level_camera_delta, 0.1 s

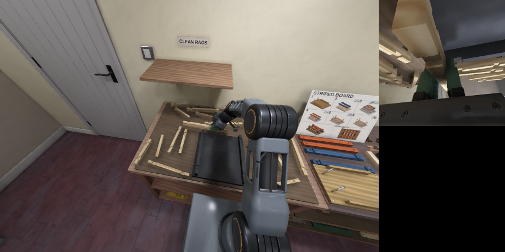R 151 601 530, -43 90 11, -24 1 -97, 16. Base. Camera 1506, 0 74 67, 100 0 0

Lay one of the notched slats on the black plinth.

R551500477500497500485 B500500500
